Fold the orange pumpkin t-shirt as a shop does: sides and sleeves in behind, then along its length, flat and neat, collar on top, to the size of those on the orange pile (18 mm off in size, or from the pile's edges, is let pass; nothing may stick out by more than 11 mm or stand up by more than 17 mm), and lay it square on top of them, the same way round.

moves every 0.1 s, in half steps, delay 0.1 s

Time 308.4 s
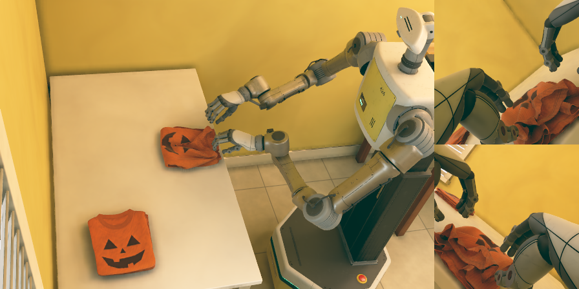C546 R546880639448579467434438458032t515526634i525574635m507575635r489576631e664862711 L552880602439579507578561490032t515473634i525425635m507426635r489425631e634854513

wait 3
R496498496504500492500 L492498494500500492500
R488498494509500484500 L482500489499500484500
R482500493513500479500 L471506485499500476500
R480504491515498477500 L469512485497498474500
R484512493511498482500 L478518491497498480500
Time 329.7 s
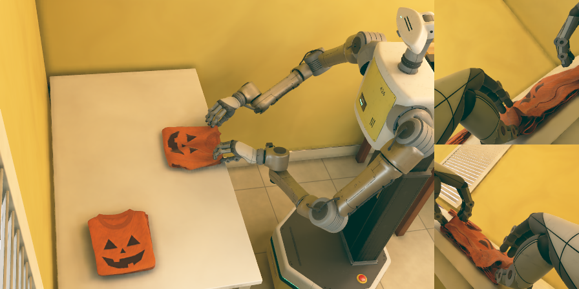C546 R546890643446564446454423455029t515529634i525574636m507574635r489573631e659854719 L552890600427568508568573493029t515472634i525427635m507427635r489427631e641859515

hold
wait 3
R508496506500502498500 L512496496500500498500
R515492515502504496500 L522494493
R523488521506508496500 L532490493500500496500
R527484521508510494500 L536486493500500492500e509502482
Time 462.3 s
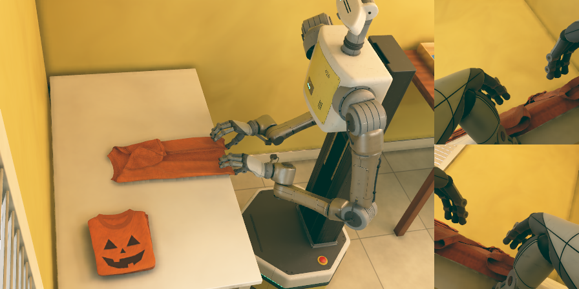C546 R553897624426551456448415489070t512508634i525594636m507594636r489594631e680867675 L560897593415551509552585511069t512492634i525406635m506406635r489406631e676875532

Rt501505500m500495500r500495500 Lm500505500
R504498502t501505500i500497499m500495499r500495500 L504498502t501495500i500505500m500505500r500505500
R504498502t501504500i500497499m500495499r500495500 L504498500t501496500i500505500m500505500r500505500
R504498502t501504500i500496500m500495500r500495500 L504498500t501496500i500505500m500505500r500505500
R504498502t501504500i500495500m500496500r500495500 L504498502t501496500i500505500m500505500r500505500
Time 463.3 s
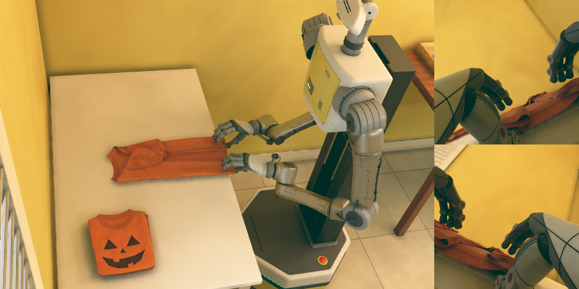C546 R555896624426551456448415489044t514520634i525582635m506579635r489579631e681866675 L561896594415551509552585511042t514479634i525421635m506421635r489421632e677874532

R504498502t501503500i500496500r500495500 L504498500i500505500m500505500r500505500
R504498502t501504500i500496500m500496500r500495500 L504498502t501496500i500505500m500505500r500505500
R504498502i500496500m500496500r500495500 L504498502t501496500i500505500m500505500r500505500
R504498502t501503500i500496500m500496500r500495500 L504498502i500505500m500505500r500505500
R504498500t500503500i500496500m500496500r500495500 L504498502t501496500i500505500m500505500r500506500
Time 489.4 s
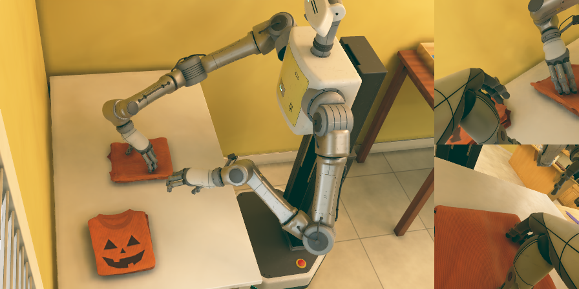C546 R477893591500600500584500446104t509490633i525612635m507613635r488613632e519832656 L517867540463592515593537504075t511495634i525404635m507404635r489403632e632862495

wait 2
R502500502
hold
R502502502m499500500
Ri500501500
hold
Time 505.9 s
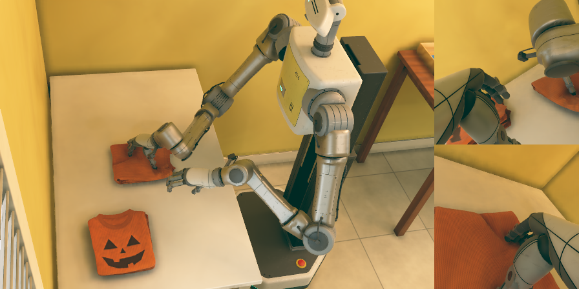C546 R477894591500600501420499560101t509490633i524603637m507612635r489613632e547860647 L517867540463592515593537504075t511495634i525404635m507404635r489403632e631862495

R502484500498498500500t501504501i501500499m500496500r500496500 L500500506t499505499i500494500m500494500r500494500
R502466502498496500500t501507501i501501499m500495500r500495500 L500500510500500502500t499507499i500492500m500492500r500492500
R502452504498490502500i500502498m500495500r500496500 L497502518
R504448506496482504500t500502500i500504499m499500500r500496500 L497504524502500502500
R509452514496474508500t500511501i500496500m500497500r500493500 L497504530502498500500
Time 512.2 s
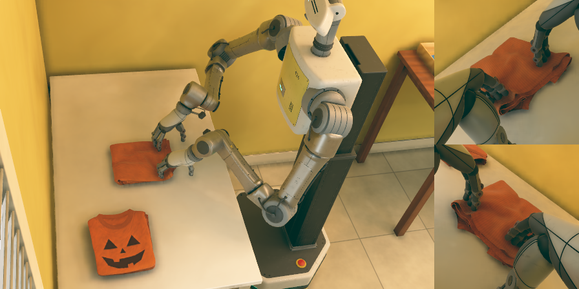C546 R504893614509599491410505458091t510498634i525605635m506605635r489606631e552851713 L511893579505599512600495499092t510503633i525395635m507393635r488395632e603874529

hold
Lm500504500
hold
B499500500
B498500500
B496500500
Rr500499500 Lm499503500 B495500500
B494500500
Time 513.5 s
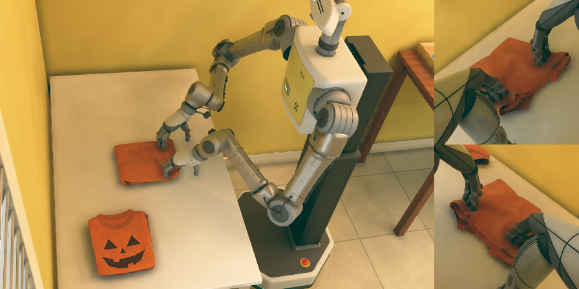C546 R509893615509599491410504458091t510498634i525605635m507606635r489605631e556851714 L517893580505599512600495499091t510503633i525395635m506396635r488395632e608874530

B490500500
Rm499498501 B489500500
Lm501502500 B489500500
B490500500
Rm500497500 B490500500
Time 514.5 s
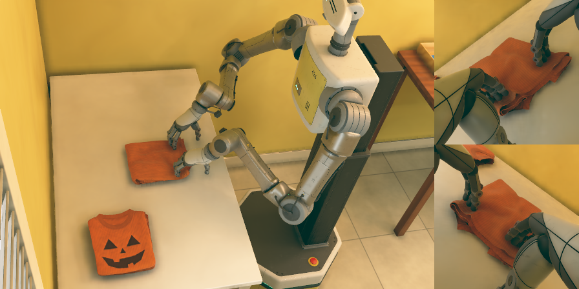C546 R519893618509599491410504458091t510498634i525604635m507604635r489605631e567851716 L527893582505599512600495499091t510503633i525395635m507396635r488395632e618874532

B496500501
B497500500
hold
Rm500499500
Lm499501500 B499500500
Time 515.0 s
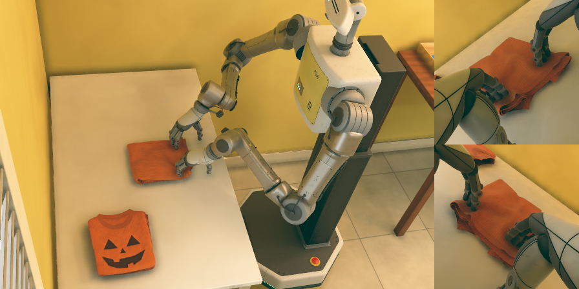C546 R521893618509599491410504458091t510498634i525604635m507604635r489605631e569851717 L528893583505599512600495499091t510503633i525395635m507395635r488395632e620874532

B498500500
Rm499499500 B496500500
B495500500
B493500500
B492500500
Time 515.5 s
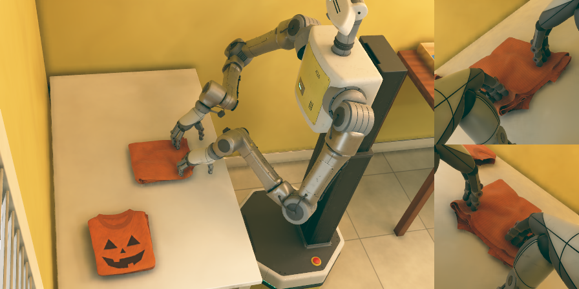C546 R522893619509599491410504458091t510498634i525604635m506605635r489605631e570851717 L530893583505599512600495499091t510503633i525395635m506395635r488395632e622874533

B491500500
B491500500
Rm500499501 Lm501502500 B490500500
Rm501499501 Lm501502501 B490500500
B489500500
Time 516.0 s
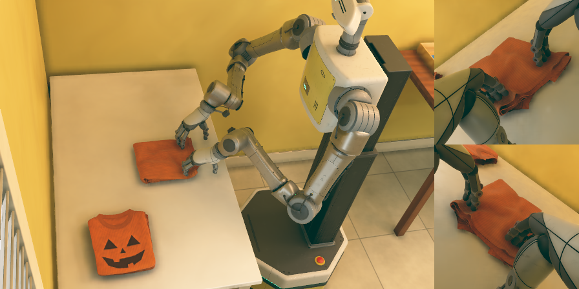C546 R527893620509599491410504458091t510498634i525605635m506605635r489605631e575851718 L535893584505599512600495499091t510503633i525395635m506395635r488395632e626874534

B489500500
Rm500498500 B489500500
B490500500
B490500500
Lm499502500 B491500500
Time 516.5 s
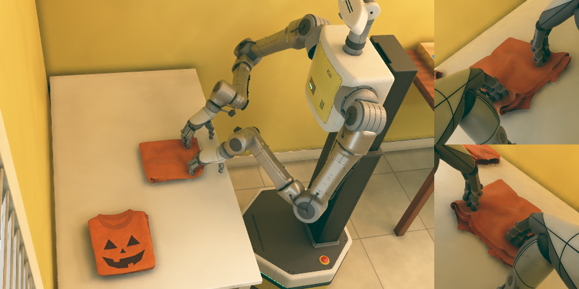C546 R533893621509599491410504458091t510498634i525604635m507605636r489605631e580851719 L540893585505599512600495499091t510503633i525395635m507395636r488395632e632874535

Rm500498500 B492500500
B493500500
B493500500
Lm500502500 B494500500
B496500500
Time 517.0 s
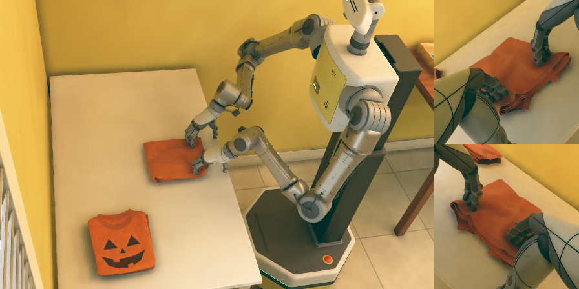C546 R536893622509599491410504458091t510498634i525604635m507604635r489605631e584851720 L544893586505599512600495499091t510503633i525395635m506396636r488395632e636874536

B498500500
Rm500499500 Lm500501500
B499500500
B498500500
Lm500501500 B497500500
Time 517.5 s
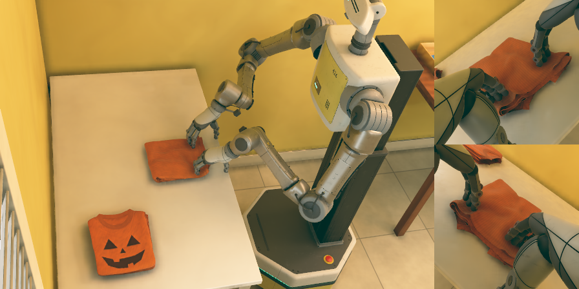C546 R537893622509599491410505458091t510498634i525604635m507604635r489605631e586851720 L545893586505599512600495499091t510503633i525395635m506396635r488395632e637874536

B496500500
Lm500501500 B494500500
Rm499499500 B493500500
B492500500
B491500500
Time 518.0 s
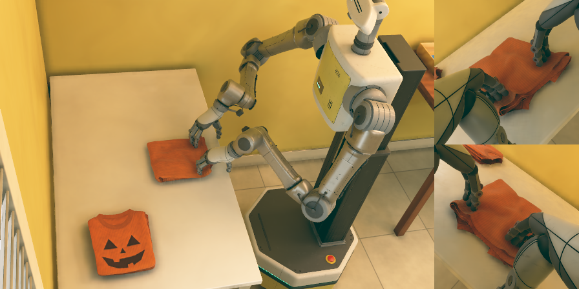C546 R540893622509599491410504458091t510498634i525604635m506605635r489605631e588851721 L548893587505599512600495499091t510503633i525395635m506395635r488395632e640874537

B490500500
B490500500
Rm500499500 B490500500
B489500500
Rm501499500 B489500499
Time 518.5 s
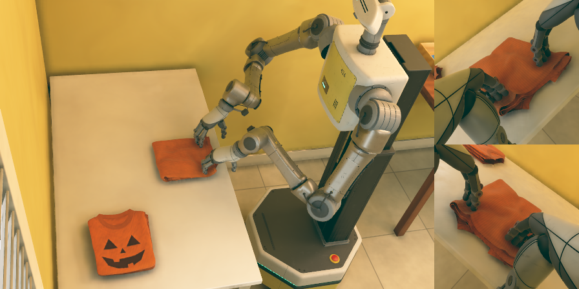C546 R545893624509599491410504458091t510498634i525604635m506605635r489605631e593851722 L553893588505599512600495499091t510503633i525395635m506395635r488395632e645874538

B489500499
B490500500
B490500500
B491500500
Lm501501501 B492500500
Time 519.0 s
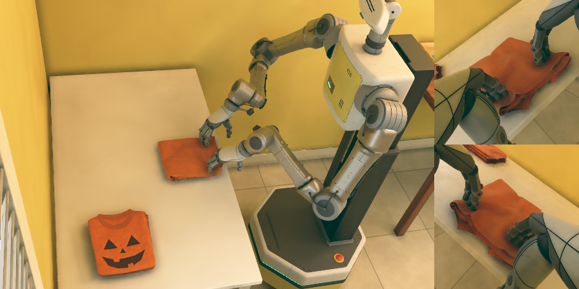C546 R551893625509599491409505458091t510498634i525604635m507605635r489605631e599851723 L558893589505599512600495499091t510503633i525395635m506395635r488395632e650874539

Rm500498501 B493500500
B494500500
B495500500
B497500500
Lm499502500 B498500500
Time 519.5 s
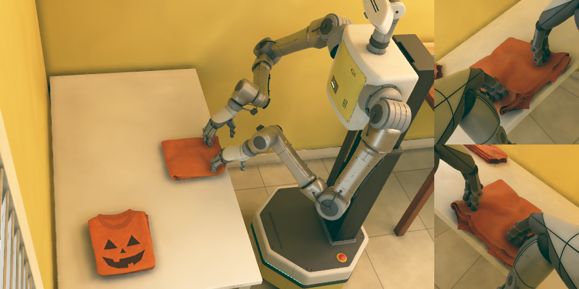C546 R554893626509599491409504458091t510498634i525604635m507605636r489605631e602851724 L562893590505599512600495499091t510503633i525395635m507395636r488395632e653874540

Rm499498500
B498500500
B495500500
Rm500499500 B493500500
B491500500
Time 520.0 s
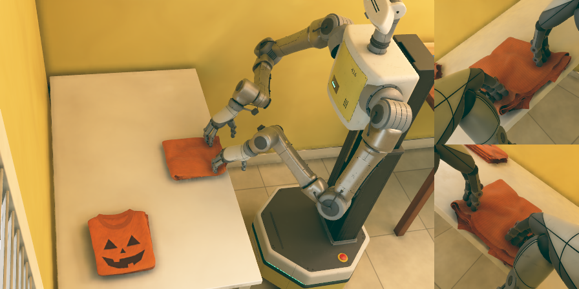C546 R555893626509599491409504458091t510498634i525604635m506604635r489605631e603851724 L563893590505599512600495499091t510503633i525395635m507395635r488395632e655874540

B491500500
B492500500
B495500500
Lm500502500
hold
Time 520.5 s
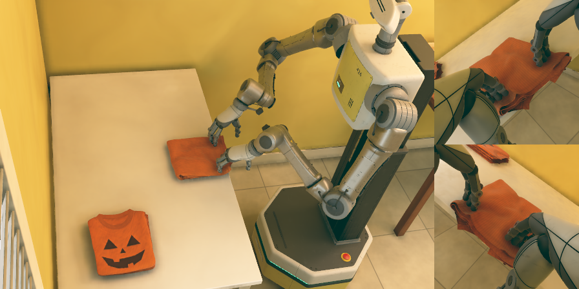C546 R559893627509599491409504458091t510498634i525604635m506605635r489605631e607851725 L567893591505599512600495499091t510503633i525395635m506395635r488395632e659874541

hold
Rm500499500
hold
hold
hold
R506498500 L506498500500500500500
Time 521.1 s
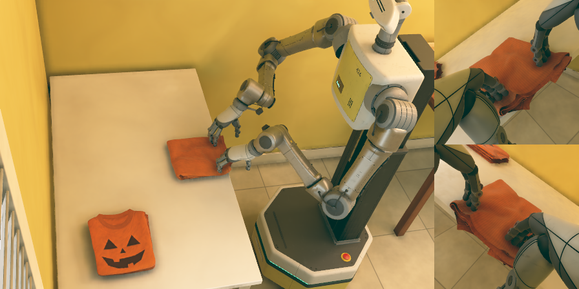C546 R559893627509599491409504458091t510498634i525604635m506604635r489605631e607851725 L567893591505599512600495499091t510503633i525395635m507396635r488395632e659874541

R510498500 L510498500m499501500
R514498503m501500500 L514500503
R516498503 L516500503
R516500503 L516498503
R514500503 L516500503
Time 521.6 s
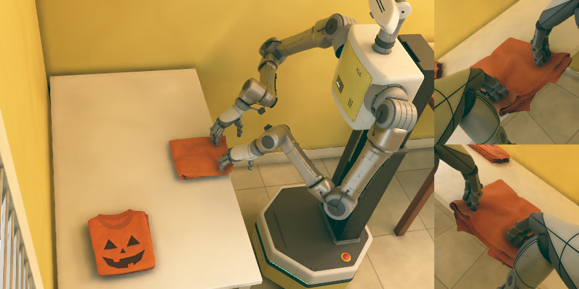C546 R562893627509599491409505458091t510498634i525604635m507605635r489605631e609852726 L569893592505599512600496499091t510503633i525395635m506396635r488395632e660875541

R514500503m499500500 L514500503m500501500
R512500500 L512500502
Lm501501501
R504498498m500499500
hold
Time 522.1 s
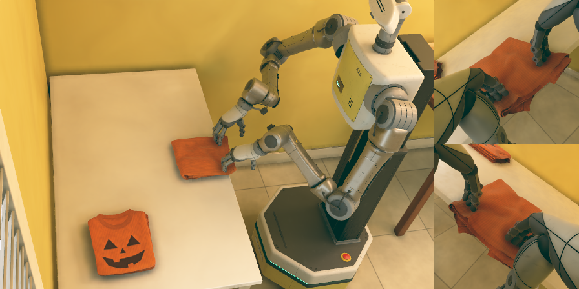C546 R564893628509599491409505458091t510498634i525604635m506605635r489605631e610853727 L572893592505599512600495499091t510503633i525395635m506396636r488395632e663875541

hold
R504484502494502506500t500499500i500501501r500501500 L504484500500498506500
R504470502488504512500t499496500i500504501m500504501r500505500 L504470500497496516500t499504500i500496500m500497500r500496500
R506472504481504519500t499493499i500507499m500508500r500508500 L506472500497494526500t499507500i500496501m500492500r500493500
R508482504477504525500t499494499i500506499r500507500 L510482500495492532500t499507500i500494500m500492500r500493500
R510498506475504529500 L510496502495490536500i500496499m500495499
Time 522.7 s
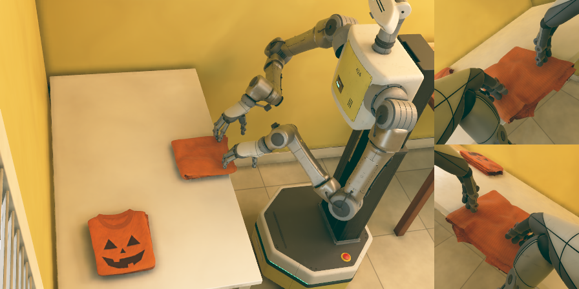C546 R564888628499598481409491460102t509493633i525610635m507610635r489611631e615854730 L572888592491599510600509502102t509508633i525391636m507391636r488389632e666876541

R508510504475504531500i500501500 L510508504495490538500
R508518506475504533500 L510518506495492538500e570508509
R508520504475504533500 L510522508493492538500e568506511
R510522504475504533500 L510524508493492538500i500496499
R508524502475502533500 L510524508494492540500
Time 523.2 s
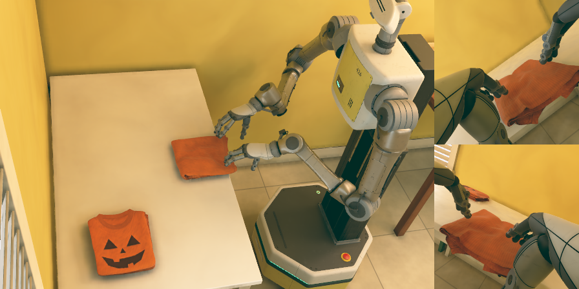C546 R564890628472587460415458469104t509490633i525612635m507613635r489613631e641862733 L572890593458591502591541509104t509510633i525392636m507388635r488387632e683878544

R508524502477502533500 L508524506492492540500
R506524500479500535500 L506524506493490538500e537500519
R504528500481500535500 L504526506491490538500e514500507
R504534502483498531500 L502528504491490536500e494500496
R504532502483500529500 L500528504493490534500
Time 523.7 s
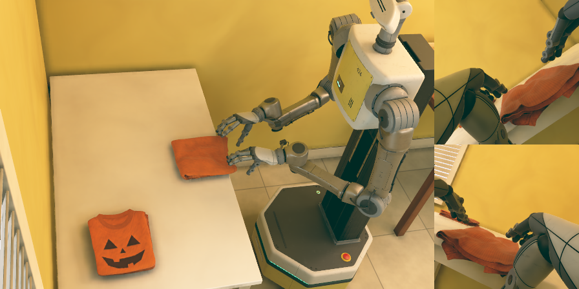C546 R564895628448566445432429480104t509490633i525612635m507613635r489613631e680875704 L572896595430571490570570512104t509510633i525388635m507388635r488387632e694879550

R502524502483500527500e522500385 L498522506493492530500
R500518502487500522500e500500442 L498516506493494524500
R498510502491500516500e491502474 L500512504495496516500
R500506500496500508500e494502488 L500506502498498508500
R502500498498500504500
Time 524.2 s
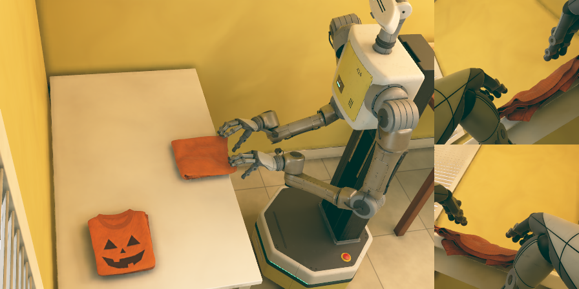C546 R564900629437547438448415488104t509490633i525612635m507613635r489613631e688876677 L571900595418554482552584511104t509510633i525388635m507388635r488387632e688879548

hold
hold
R494496500t501505501i500498501m500497501r500498500e494502510 L494498502t501496500i500501500m500503500r500502500
R486494497t501508501i500495501m500494501r500495500e485504517 L484496501t501493501i500505501m500506501r500505500
R476492495500500498500i500492500m500495500r500492500e477506521 L472494501500500502500t501493500i500507500m500506500r500508500
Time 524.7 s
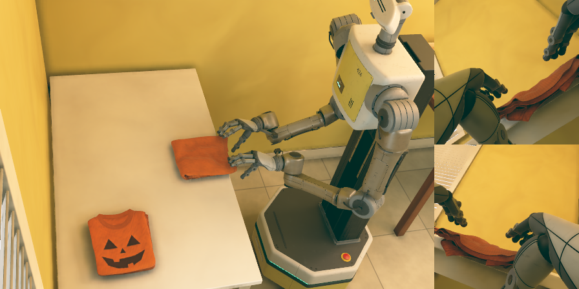C546 R563900628437546438449415489102t509493633i525611635m507611635r489612631e687876676 L570900595417553482552584511102t509508633i525390636m507389635r488388632e688879548

R470490495t501505500i500496500m500496500r500495500e471508521 L466494501t501494500i500506499m500505500r500504500
R466490493i500497500m500496500r500495500e467508521 L464496497m500505500r500504500
R466492493t500502500i500497500m500495500r500496500 L466496495i500499499m500504500r500504500
R470494493t500503500i500498500m500499500r500497500 L468496493i500499500
R474494495t500512501i500494501m500498500 L470496493
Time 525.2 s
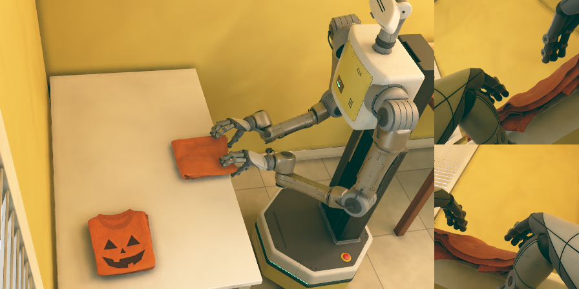C546 R554898626437547438448415489087t510500634i525602636m506603636r489603631e679878681 L561899595417553482552585511087t510500633i525397635m507397635r489397632e680879549

R480494495t500499500i500499500 L478498495i500501500
R486498497t500497500 L486498497
R494498498i500502499 L492496498
hold
hold
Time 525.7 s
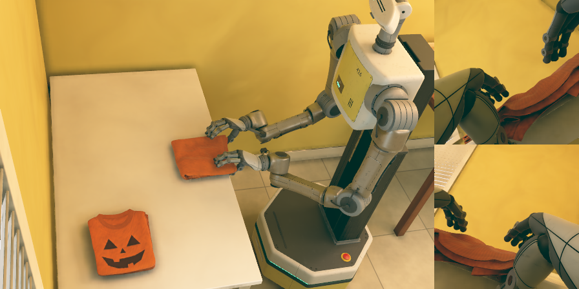C546 R550898626437547438448415489085t510501634i525601636m506602636r489603631e674879681 L556899594417553482552585511086t510500633i525398635m507398635r489398632e676879550

R502498500
Ri500498500m500499500r500498500 Lt501497500i500502500m500502500r500501500
R504498500t501503500i500495500m500495500r500495500 L506498500t501494500i500505500m500505500r500504500
R506496500i500495500 L508496502t501493500m500505500
R508496502i500495500m500495500r500495500 L510496502t501494500i500505500m500505500r500504500
R508498502t501503500i500495500m500495500r500495500 L510496502t501494500i500505500m500505500r500504500
R508498502t501503500i500495500m500495500r500495500 L510496502t501494500i500505500m500505500r500504500
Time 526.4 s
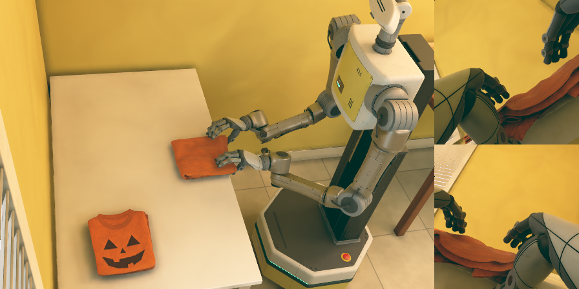C546 R551897626437547438448415489077t511504634i525596635m506597636r489597631e675879681 L557899594417553482552585511074t511493633i524403635m507403635r489402632e677879550

R508496500t501503500i500495500m500495500r500495500 L508496502t501494501i500505500m500505500r500504500
Rt501503500i500495500m500495500r500495500 L508496500t501495501i500505500m500505500r500504500
R506496502t501504500i500495500m500495500r500495500 L508494500t501496500i500505500m500505500r500505500
R506496502t501504500i500495500m500495500r500495500 L508494502i500505500m500505500r500505500
R506496502t501504500i500495500m500495500r500495500 L506496502t500497500i500505500m500505500r500505500
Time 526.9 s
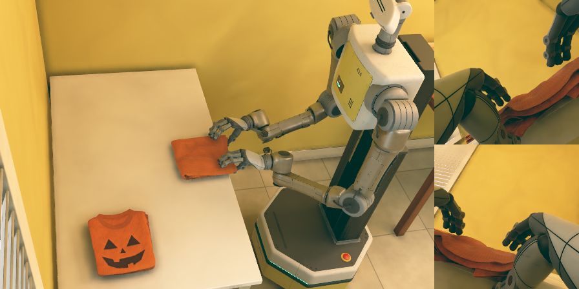C546 R552897626437547438448415489064t512508634i525588635m506589636r489589631e676879681 L559898594417553482552585511058t513485634i524412635m506411635r489408632e679879549

R506496500t501504500i500495500m500495500r500495500 L506496500t501497500i500505500m500505500r500505500
Rt501504500i500495500m500494500r500495500 L504496500t501496500i500505500m500505500r500505500
R504496500t501505500i500495500m500494500r500495500 L504496500i500505500m500505500r500505500
R504496502t501505500i500495500m500494500r500495500 L506494502t501497500i500505500m500505500r500505500
R506496502t501505500i500495500m500494500r500495500 Lt500497500i500505500m500505500r500505500
